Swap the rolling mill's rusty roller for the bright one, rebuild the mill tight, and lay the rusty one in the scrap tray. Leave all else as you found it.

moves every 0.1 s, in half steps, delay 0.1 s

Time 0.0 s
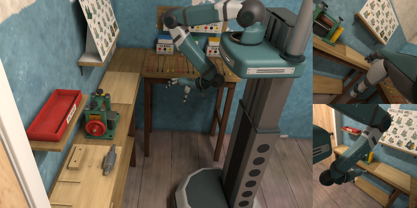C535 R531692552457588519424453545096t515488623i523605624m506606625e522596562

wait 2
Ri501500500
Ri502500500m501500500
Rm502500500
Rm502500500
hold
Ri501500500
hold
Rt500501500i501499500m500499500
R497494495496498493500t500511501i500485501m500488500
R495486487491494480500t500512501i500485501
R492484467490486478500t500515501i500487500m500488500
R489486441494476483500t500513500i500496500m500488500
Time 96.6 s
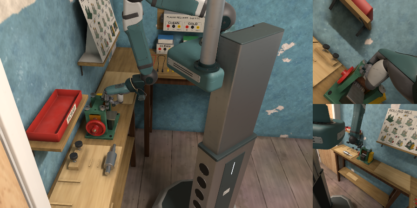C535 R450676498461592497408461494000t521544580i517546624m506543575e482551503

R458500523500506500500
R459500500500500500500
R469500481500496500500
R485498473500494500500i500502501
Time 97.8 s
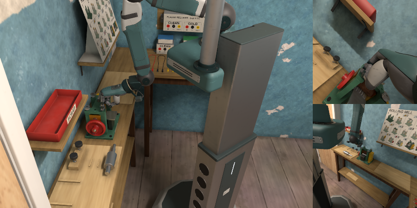C535 R447675493461592496409460490000t521544580i517552626m506543575e482551501

R513502552500512500500i500495499
R482500544500510500500i500499500
R456500523500508500500
R453500503500502500500
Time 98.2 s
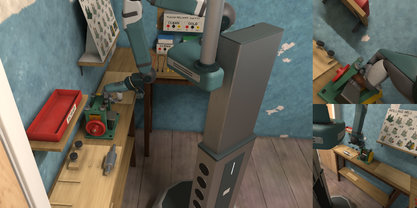C535 R447676502461592499408461497000t521544580i517547624m506543575e482551506

R464500495
R480498495500498500500
hold
hold
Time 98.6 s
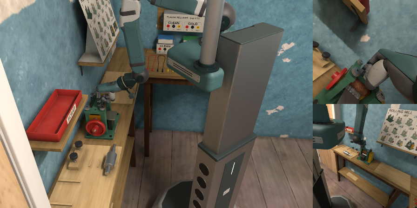C535 R440676501461592499408461497000t521544580i517547624m506543575e482550506

hold
R492482502
R482466502
R468474504500502500500
R456490505
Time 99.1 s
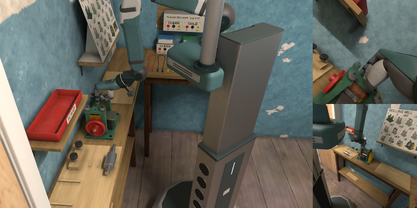C535 R438672501461592499408461497000t521544580i517547624m506543575e483547507

R448498505
R447502503
R457514502
R467524502
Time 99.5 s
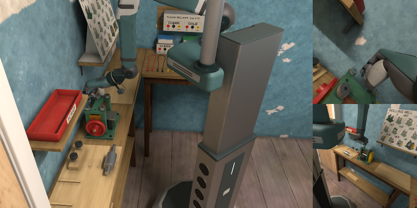C535 R428671502461592499408461498000t521544580i517547624m506543575e483546507

R482526500
R494522500
R500512500
hold
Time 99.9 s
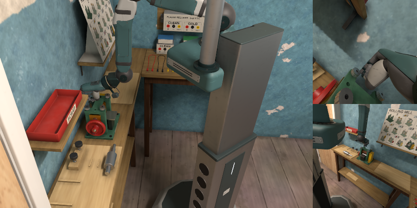C535 R423677502461592499408461498000t521544580i517547624m506543575e482552507

hold
R506500484500496500500
R510500467500494500500
R512500466500494500500
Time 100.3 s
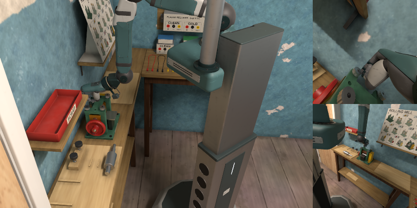C535 R424677501461592499408461497000t521544580i517548624m506543575e481552506

R514500472500494500500
R520500481500496500500i501496499
R528500487
R536500497
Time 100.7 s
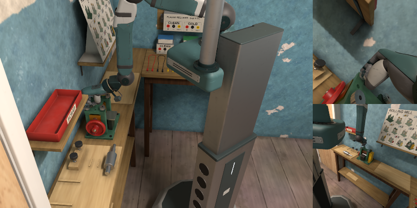C535 R426677495461592497408461493000t521544580i516554626m506543575e482552503

R540500511i501493498
R531500534500506500500i500492498
R513500554500512500500i500491497
R481500548500510500500
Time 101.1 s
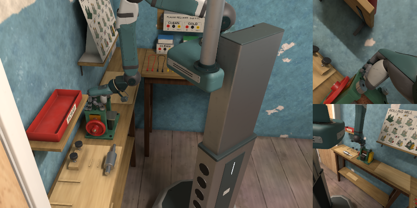C535 R433677497461592498408461494000t521544580i517549625m506543575e482551504

R457500525500506500500i500501500
R458500498500500500500i500502501
R471498482500496500500
R486498477500494500500
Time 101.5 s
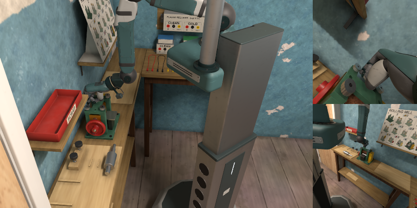C535 R426677502461592499408461498000t521544580i518545623m506543575e481552508

R499500471500494500500i500502501
R507500469500494500500
R514500472500494500500i500497499
R522498482i500496499
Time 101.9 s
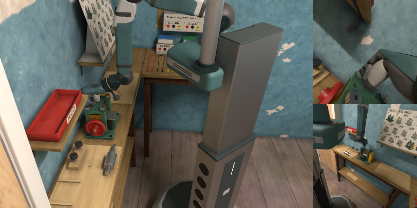C535 R424677497461592498408461495000t521544580i517553626m506543575e481552504

R528500489500496500500
R534500498
R542500510500502498500i501493498
R533500535500508498500i501492498
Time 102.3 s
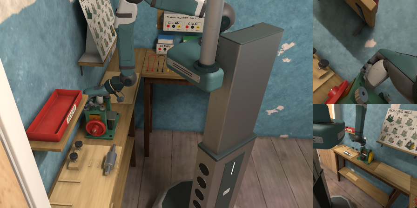C535 R429677494461592497408460492000t521544580i516554626m506543575e482552502

R514500558500512500500i500492497
R481500548500510500500
R458500523i500501500
R458500496
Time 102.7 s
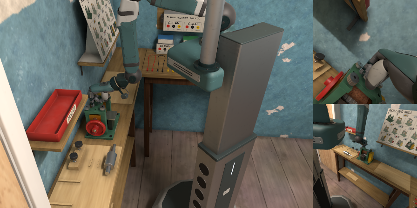C535 R431677503461592499408461498000t521544580i518545623m506543575e482551507

R470498481500496500500
R488498476500494500500i499504502
R500498473500494500500i499504501
R505500472500494500500i500502501
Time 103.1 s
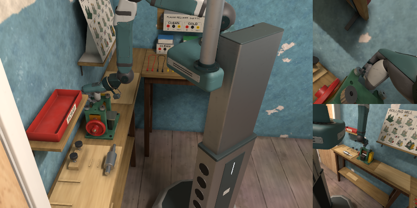C535 R424677500461592498408461497000t521544580i517550625m506543575e482552506

R512500474500494500500i500498500
R520500481i501495499
R526498487i501495499
R534498498500498500500i501493498
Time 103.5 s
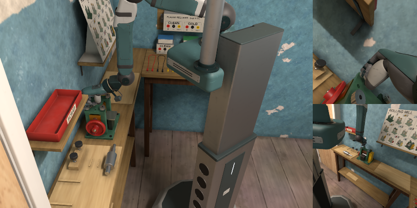C535 R426677495461592497408461493000t521544580i516556627m506543575e482552503

R540500511500502500500i501492498
R531500535500506500500i501490497
R514500556500510500500i501490496
R480500546500510500500i500498499
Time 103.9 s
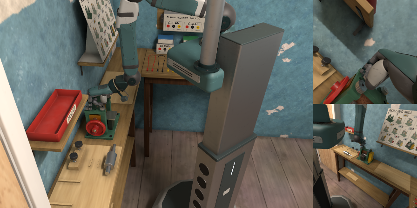C535 R433677497461592498408461494000t521544580i517548625m506543575e482551504

R456500523i499503501
R458500498
R471500482500496500500
R486498477500494500500
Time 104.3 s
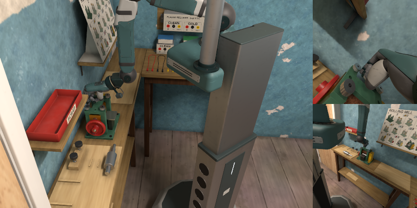C535 R426677503461592499408461498000t521544580i517547624m506543575e482551508

R499498471500494500500
R507500469500494500500
R512500474500496500500
R520500483500496500500i501496499
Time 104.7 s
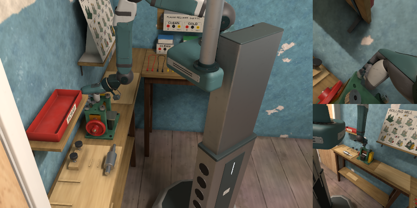C535 R424677497461592498408461495000t521544580i516553626m506543575e482552504

R528498487i501495499
R536500497
R542500510i501493498
R533500535500506500500i500492498
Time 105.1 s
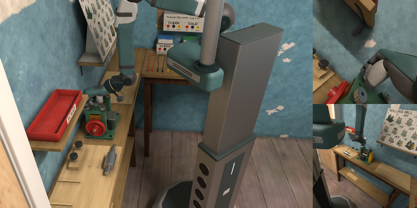C535 R429677494461592497408461492000t521544580i517555627m506543575e482551502

R516500556500512500500i500492497
R483500549500510500500i500495498
R457500525500506500500i500501500
R453500503i500501501
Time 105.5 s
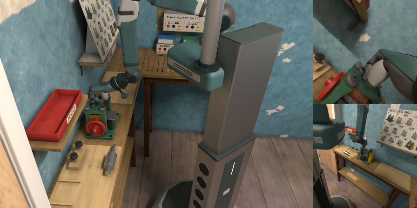C535 R431676503461592499408461498000t521544580i518545623m506543575e482551507

R463498493500498500500
R480498495i500502501
Ri499503501
R500500500500500500500
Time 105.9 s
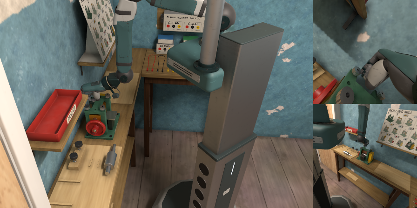C535 R423676502461592499408461498000t521544580i518546624m506543575e482552507

hold
R501500498
R506500484500496500500
R511498468500494500500
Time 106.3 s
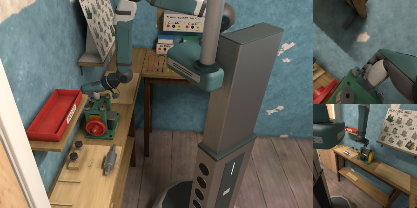C535 R423677502461592499408461498000t521544580i517548625m506543575e481552507

R510498467500494500500
R512500472500494500500
R520500481500496500500i501494498
R528498487500496500500i501493498
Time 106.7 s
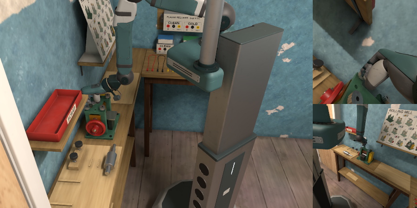C535 R425676496461592497408461494000t521544580i516553626m506543575e482551504

R536498497i501491497
R540500513500502500500
R531500535500508500500i501491497
R513502554500512498500i501494498
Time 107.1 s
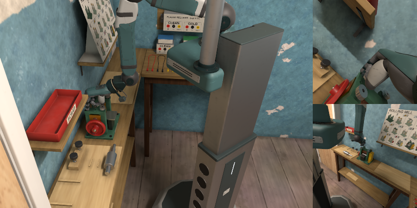C535 R431676494461592497408461492000t521544580i517550625m506543575e482551503

R480500544500510500500i500500501
R456500523i500503501
R459500500
R471498482500496500500
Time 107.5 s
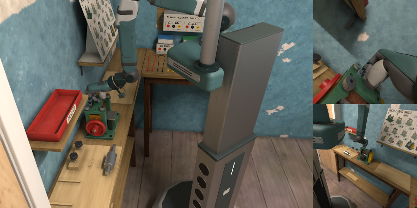C535 R428676503461592499408461498000t521544580i518546624m506543575e482551508

R486498475500494500500
R499500469500494500500i499502501
R507500469500494500500i499501500
R514500472500494500500i500498499
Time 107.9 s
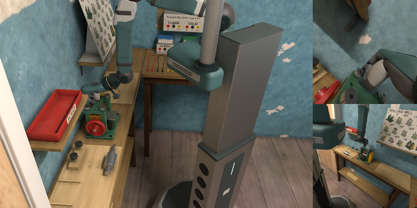C535 R424676499461592498408461496000t521544580i517551625m506543575e482551505

R520498483i500498499
R528498489i501492497
R536500497i501492498
R541500508i501490497
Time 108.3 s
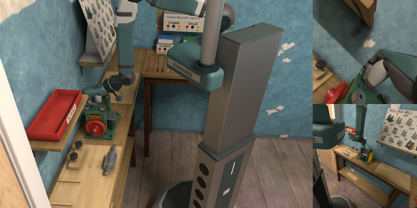C535 R427676494461592497408461493000t521544580i516556626m506543575e482551503

R533500535500506498500i501490497
R517500560500512498500i501490497
R483500549500510500500i500498499
R456500523i500502501
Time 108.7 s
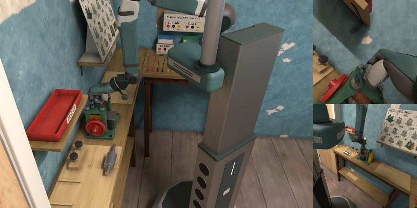C535 R433676500461592498408461497000t521544580i518546624m506543575e482551506

R458500496i500502501
R471498482500496500500i500502501
R486498477500494500500i499502501
R499500471500494500500
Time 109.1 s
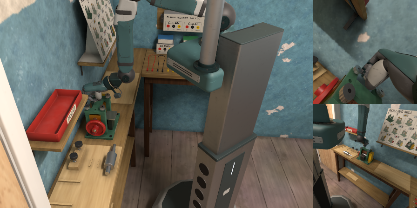C535 R425676502461592499408461498000t521544580i517548624m506543575e482551507

R507500469500494500500
R512500474500494500500i500498499
R520498481i500497499
R528498487500496500500
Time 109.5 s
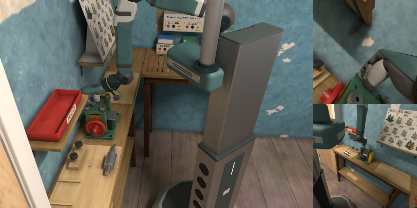C535 R425676496461592497408461494000t521544580i516553626m506543575e482551504

R536498497500498500500i501494498
R542500510500502500500i501492498
R533500535500506500500i501491498
R513500554500510500500i501492497
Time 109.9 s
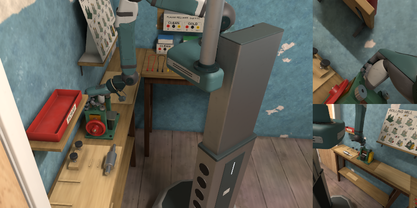C535 R431676494461592497408461493000t521544580i517552626m506543575e482550503

R480500546500510500500i500498499
R458500523500506500500
R458500498500500500500i500500501
R471500482500496500500
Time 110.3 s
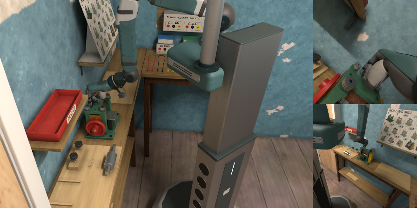C535 R428676503461592499408461499000t521544580i518546624m506543575e482551508

R486498475500494500500i500501500
R499498471500494500500i500501500
R509500471500494500500
R515502476
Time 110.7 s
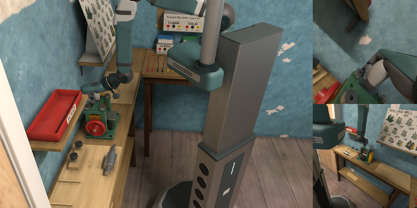C535 R424676499461592498408461495000t521544580i517549625m506543575e482551505

R522502482500496498500
R530502488
R537502499i500498499
R538502511500502500500
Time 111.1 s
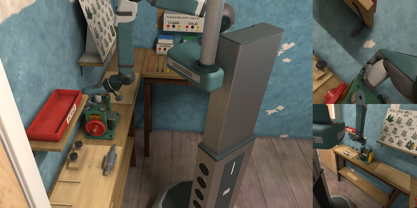C535 R427676494461592497408461493000t521544580i517548625m506543575e482551503

R527500533500506500500i499500500
R512500547500510500500i500501500
R483500539500508500500
R457500525500506500500
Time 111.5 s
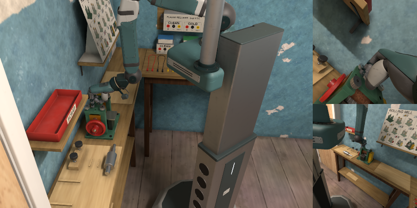C535 R433676500461592498408461497000t521544580i518545624m506543575e482550506

R452500508500502500500
R464500495
R482498492500498500500
R495498497
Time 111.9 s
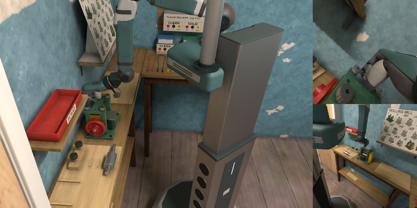C535 R424676503461592499408461499000t521544580i518545623m506543575e482551508

hold
hold
R500480508500500502500
R503464520503502503500
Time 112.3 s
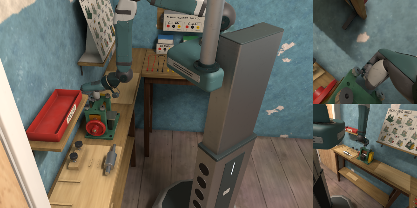C535 R423676502461592499408461498000t521544580i518545623m506543575e482551507

R506466548505506505500
R509476576508512508500
R510482588509514510500
R510488588509514510500
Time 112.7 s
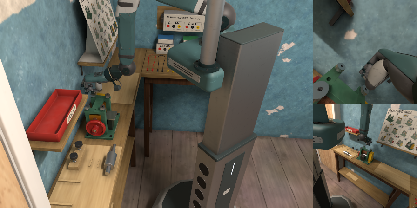C535 R425669515457590506410456502000t521544580i518545623m506543575e484546513

R507502570508510506500
R506518548507508504500
R502534526
R500542510
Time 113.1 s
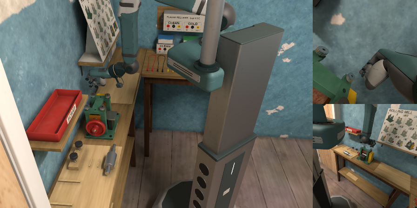C535 R426670528453587514412452506000t521544580i518545623m506543575e483549522

R500534502
R502522500
R502510500
hold
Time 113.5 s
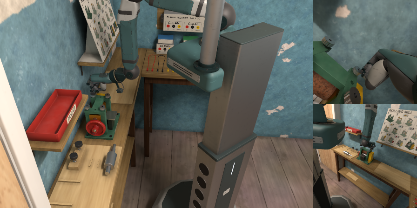C535 R426677529453587514412452506000t521544580i518545623m506543575e481556523

hold
R500500484500496500500
R502500467500494500500
R505500464500494500500i500502501
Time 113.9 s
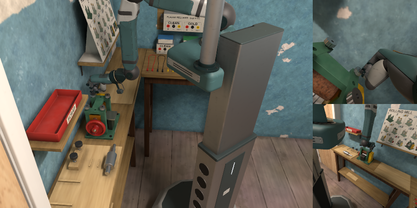C535 R426677527453587513413452504000t521544580i517547624m506543575e481556522

R511500468500494500500i500501500
R518500475i500498499
R527500483500496500500i500496499
R535500491500498498500
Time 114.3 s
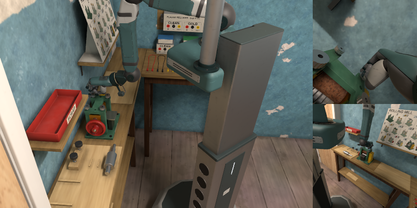C535 R427677521452587511413451501000t521544580i517552626m506543575e481556518

R542500504500502498500i501495498
R538500530500506500500i501493498
R526500553500512500500i500493498
R490500550500510500500i499500500
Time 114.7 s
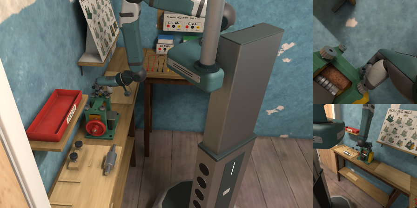C535 R435677523453587513412452503000t521544580i518545624m506543575e481556519

R460500530500506500500i500502501
R458500506500500500500
R468498489500496500500
R482498478500494500500i500502501
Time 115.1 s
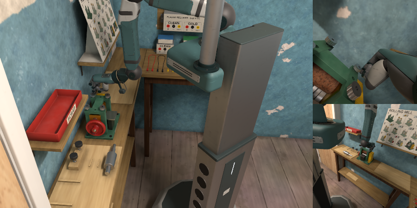C535 R428677528453587514413452506000t521544580i518547624m506543575e481556523

R493500473500494500500
R501500469500494500500i500499500
R507500471500494500500i500497499
R517500477
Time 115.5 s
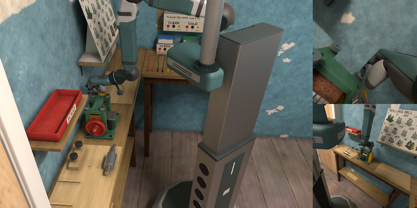C535 R426677523452587512413452502000t521544580i517553626m506543575e481556520

R525500484500496500500i500494498
R535500491
R544500503500502498500i501493498
R540500529500508498500i501493498
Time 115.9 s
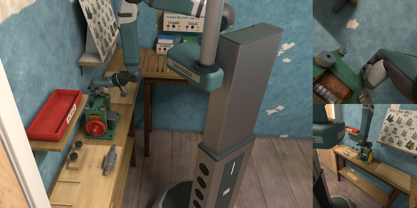C535 R430677519452587511413452500000t521544580i517552626m506543575e481556517

R528500555500512500500i501493498
R492502549500510500500i500499500
R462502530i500502501
R458500504500500500500
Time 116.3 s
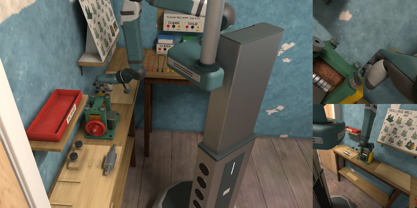C535 R432677529453587514413452506000t521544580i518546624m506543575e481556523

R468498487500496500500
R483498480500494500500
R493498473500494500500
R501500469500494500500
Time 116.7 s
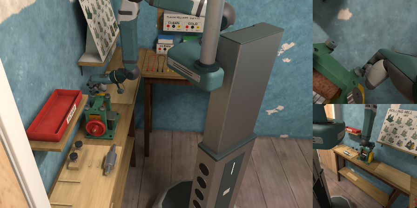C535 R426677526453587513412452504000t521544580i517550625m506543575e481556521

R507500471500494500500i500497499
R517500477
R525500484500496500500
R535500491500498500500i500495499
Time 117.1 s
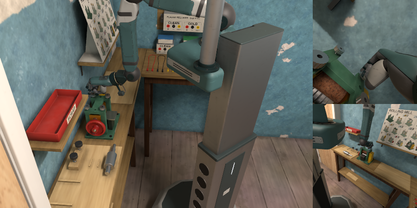C535 R427677521452587511412452501000t521544580i516554626m506543575e481556518

R542500502500502500500
R540500527500506500500i501491498
R528500553500512500500i501491497
R495502561498512499500i501492497
